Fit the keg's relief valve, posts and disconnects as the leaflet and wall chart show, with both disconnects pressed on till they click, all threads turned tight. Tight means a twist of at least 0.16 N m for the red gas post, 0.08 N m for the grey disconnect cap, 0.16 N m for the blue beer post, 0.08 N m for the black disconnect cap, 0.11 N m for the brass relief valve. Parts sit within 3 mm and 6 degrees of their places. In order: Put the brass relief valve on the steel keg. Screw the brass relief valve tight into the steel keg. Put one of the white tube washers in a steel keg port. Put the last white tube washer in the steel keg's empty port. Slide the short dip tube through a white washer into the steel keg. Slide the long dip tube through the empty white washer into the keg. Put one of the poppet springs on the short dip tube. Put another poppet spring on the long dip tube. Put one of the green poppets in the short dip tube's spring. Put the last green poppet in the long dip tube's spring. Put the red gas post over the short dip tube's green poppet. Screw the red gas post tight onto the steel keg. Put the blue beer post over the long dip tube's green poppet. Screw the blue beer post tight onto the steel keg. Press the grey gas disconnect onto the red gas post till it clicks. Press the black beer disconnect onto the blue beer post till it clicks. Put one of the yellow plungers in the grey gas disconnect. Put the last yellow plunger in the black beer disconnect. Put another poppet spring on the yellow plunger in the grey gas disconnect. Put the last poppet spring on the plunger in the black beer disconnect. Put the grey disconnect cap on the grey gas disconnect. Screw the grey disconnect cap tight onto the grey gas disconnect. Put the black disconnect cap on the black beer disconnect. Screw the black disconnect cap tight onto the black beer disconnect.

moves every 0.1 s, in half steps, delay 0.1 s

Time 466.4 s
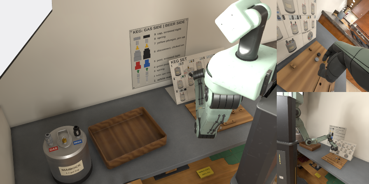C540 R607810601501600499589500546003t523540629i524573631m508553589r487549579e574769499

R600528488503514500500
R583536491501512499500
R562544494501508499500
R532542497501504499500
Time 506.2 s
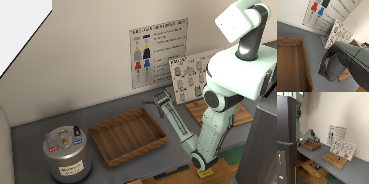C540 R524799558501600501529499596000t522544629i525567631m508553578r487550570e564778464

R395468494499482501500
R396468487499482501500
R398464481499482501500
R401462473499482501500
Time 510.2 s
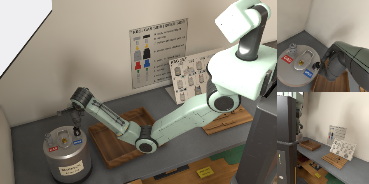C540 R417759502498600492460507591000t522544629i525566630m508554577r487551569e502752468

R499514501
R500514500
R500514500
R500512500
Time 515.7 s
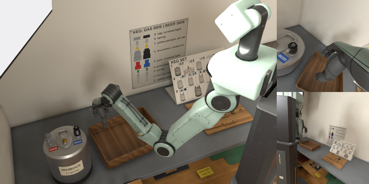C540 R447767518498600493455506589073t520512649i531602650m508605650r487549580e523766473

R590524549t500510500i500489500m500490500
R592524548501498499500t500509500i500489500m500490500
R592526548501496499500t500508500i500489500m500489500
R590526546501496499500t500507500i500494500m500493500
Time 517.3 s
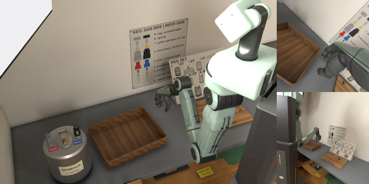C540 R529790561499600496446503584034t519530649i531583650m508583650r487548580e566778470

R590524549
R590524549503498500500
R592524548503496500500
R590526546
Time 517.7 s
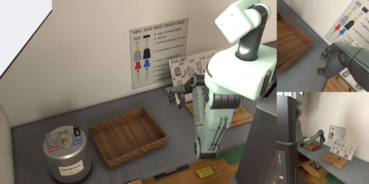C540 R553796574499600497443502582034t519530649i531583650m508583650r487548580e571777477

R589524548503498497500
R592524548503496497500
R592524548501496499500
R592524548501498499500
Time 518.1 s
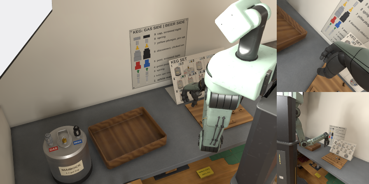C540 R571801583499600498441502581034t519530649i531583650m508583650r487548580e575775483

R592522548501498499500
R592522548501496499500
R589524548
R589524548503498497500
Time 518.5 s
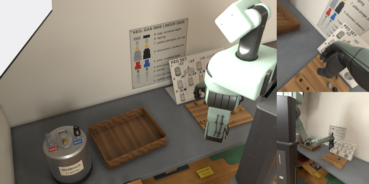C540 R591806594499600498439502579034t519530649i531583650m508583650r487548580e584770495

R590522546504496498500
R589522545
R584522544501498499500
R569532537503498497500
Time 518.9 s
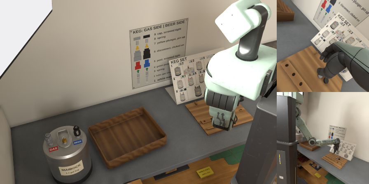C540 R611812604499600499437501577034t519530649i531583650m508583650r487548580e595762506

R552542528
R529540515
R509530505501500499500
R499520501
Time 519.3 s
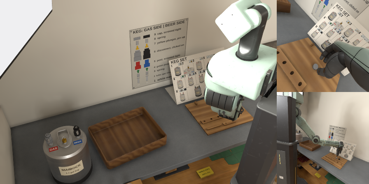C540 R621821609500600499436500577034t519530649i531583650m508583650r487548580e603753515

hold
hold
R499500499
hold
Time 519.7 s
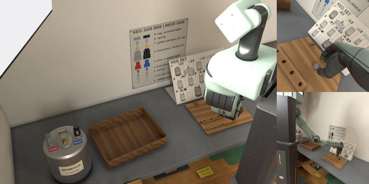C540 R621822610500600500436500577034t519530649i531583650m508583650r487548580e603753515

hold
R496518502
R493538502
R493544502
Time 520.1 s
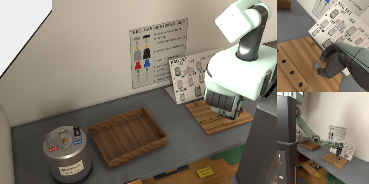C540 R620825610500600500436500577034t519530649i531583650m508583650r487548580e603753515

R496538502
R499528501
R499518499
R499508499
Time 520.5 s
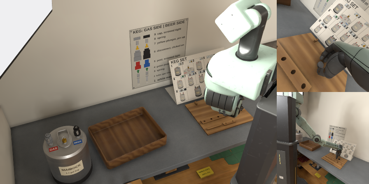C540 R620832610500600499436501577034t519530649i531583650m508583650r487548580e604750518

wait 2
Rt500502500i500499500m500498500
Rt500505500i500496500m500495500
R500500500m500495500
Rt500504500i500496500m500495500
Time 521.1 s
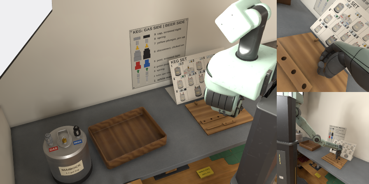C540 R620833610500600500436500577030t520531649i531581650m508580650r487548580e604750518

Rt500504500i500496500m500495500
Rt500504500i500496500m500495500
Rt500499500i500496500m500500499
Rt500501499i500501500m500499499
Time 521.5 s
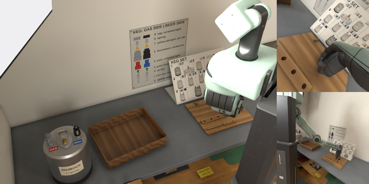C540 R620833610500600500436500577022t520535649i531576650m508575650r487548580e604750518

Rt500506499i500499500m500497499r500500499
Rt501509498m500495499r500500496
Rt500507499i499498499m500496499
Rr500500496
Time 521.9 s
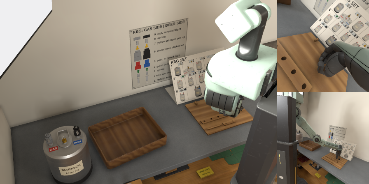C540 R620833610500600500436500577021t520535649i531576650m508575650r487548579e604750518

Ri499497499r500500496
hold
Rr500501497
Rr500501498
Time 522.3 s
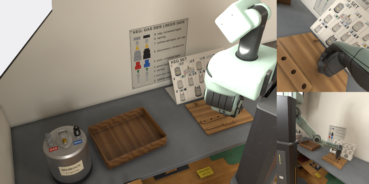C540 R620833610500600500436500577021t520536649i530576650m509575650r487548573e604750518

R500496500r500501498
R500490500r500501498
R494472497500498500500t500507498
R483458492500496500500r500501498
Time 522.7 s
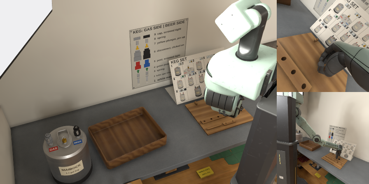C540 R620831610500600500436500577021t520535649i530576650m509575650r487550570e603752516

R459460480500492500500
R439468466500488500500t500507498m499495498r500501498
R426472460499486501500
R414470458499484501500
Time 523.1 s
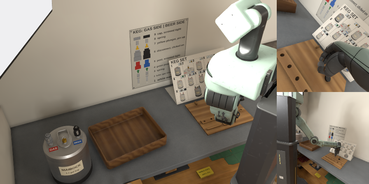C540 R612824606501600500432500573021t520536648i530576650m508575650r487551568e597759510

R411468455499482501500
R408466452499482501500
R407466454499482501500
R407466454499482501500
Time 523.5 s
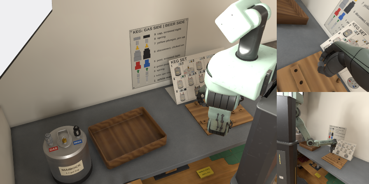C540 R590815595501600501422500562020t520536648i530576650m508575650r487551568e585768498

R408466453499482501500
R408466452497482503500
R407466454497482503500
R407466454499482501500
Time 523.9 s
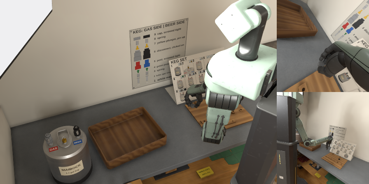C540 R572808586501600501415500553020t520536648i530576650m508575650r487551568e579771493

R408468453497482500500
R408466453497482500500
R407466454499482501500
R408466455497482503500
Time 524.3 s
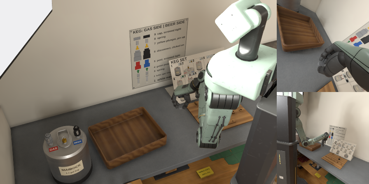C540 R551801575501600500409501541020t520536648i530576650m508575650r487551568e573774487

R408466452497482503500
R408464452499482501500
R407464454499482501500
R407466454499482501500
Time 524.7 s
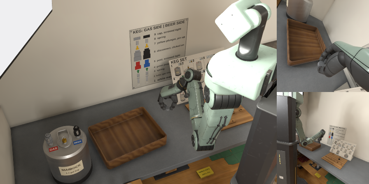C540 R531793565501600500404501528020t520536648i530576650m508575650r487551568e568775485

R408466455500482503500
R410466454500482503500t499507499i500496499m500496499r499501500
R408464452499482501500
R407464454499482501500
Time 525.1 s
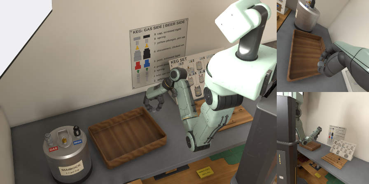C540 R508784553501600501401501513021t519536649i531576650m508575650r486552568e559774486

R407464454497482503500
R408464455497482503500
R410466454499482501500
R408466453499482501500
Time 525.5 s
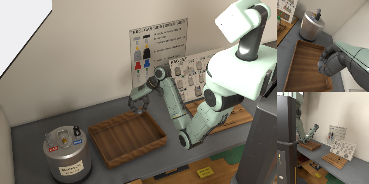C540 R488776543501600500400501499020t519536649i531575650m508575650r486552568e550771489

R408466455499482501500
R408464455500482503500
R410464454500482503500
R410464454499482501500
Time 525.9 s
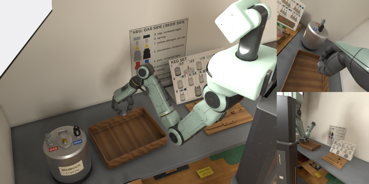C540 R470770534501600500401501487020t519536649i531575650m508575650r486552568e540768492

R408466455499484501500
R407466454499482501500
R408464453499482501500
R410464454500482503500
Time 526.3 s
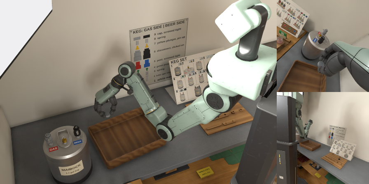C540 R450762523501600500404501473020t519536649i531575650m508575650r486552568e526761494

R410464454500482503500
R408466455500482503500
R407468454500482503500
R407472454499482501500
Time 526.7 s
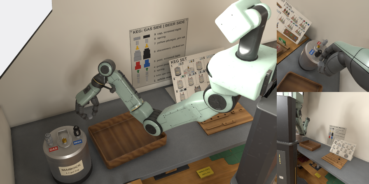C540 R427754511501600500409501458020t519536649i531575650m508575650r486552568e507748493

R407476454500482503500
R405480453500484503500
R408484453500484503500
R411490455500486503500
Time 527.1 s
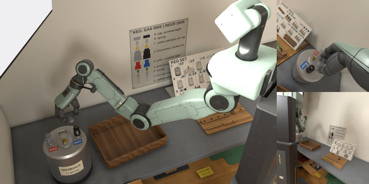C540 R408749502502600500415501447020t519536649i531575650m508575650r486552568e496737491

R416498459500486503500
R424500464500486503500
R436502469500488503500t501508498
R461512481
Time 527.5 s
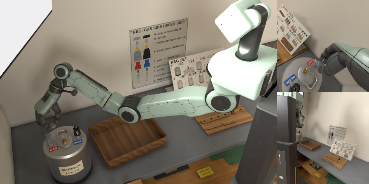C540 R390748492502600500422501438020t519536649i531575650m508575650r486552568e484722488

R486522495
R497518503
R502506504500500503500
hold
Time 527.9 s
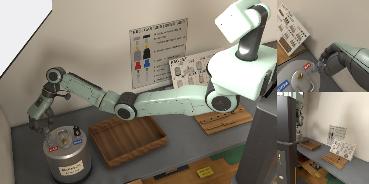C540 R384751490501600500424501436020t519536649i531575650m508575650r486552568e481718486

hold
hold
hold
hold
R497518500
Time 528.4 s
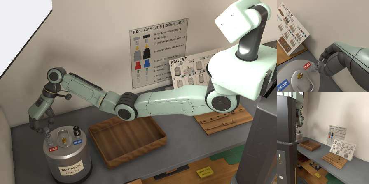C540 R384751490500600500424500435020t519536649i531575650m508575650r486552568e482718486

R494534500
R496534502
R499524501
R500516500
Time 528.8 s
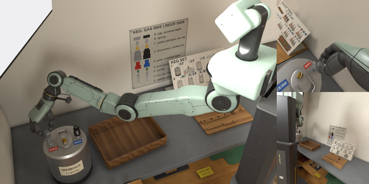C540 R383757490501600500424500436020t519536649i531575650m508575650r486552568e482719486

R500512500
hold
hold
hold
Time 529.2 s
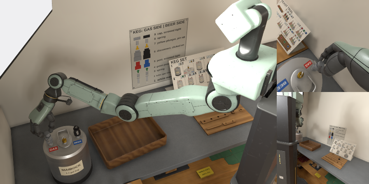C540 R383759490500600500424500435020t519536649i531576650m508575650r486552568e482720486

R500502503494500497500
R499498504490500496500
R497496506487500496500
R497496506487500496500
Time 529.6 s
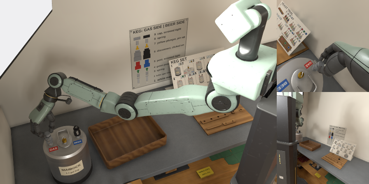C540 R383759490502600495424499435020t520535649i531576650m508574650r486552568e481716488

R499496504
R499498501
R500500500
R501500499
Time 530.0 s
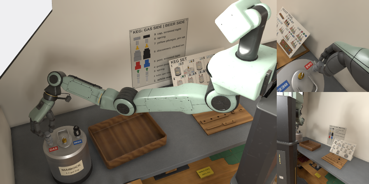C540 R383759491504599490424497435020t520536649i531576650m508574650r486552568e481714489

hold
R500502497
R501500496504500501500i499496499m501498499
R503500494510500504500
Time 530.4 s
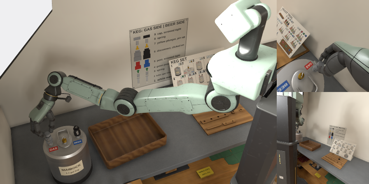C540 R383759490503600491424497436020t520536649i531576650m508574650r486552568e481715489

R501502496513500504500
R501502496513500504500
hold
R500504500
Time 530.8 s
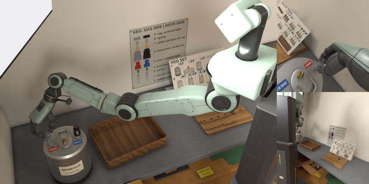C540 R383759490500600499424500436020t519536649i531575650m509574650r486552568e482720486

hold
hold
hold
R500502500500524500500t501512497i499495498m499496499
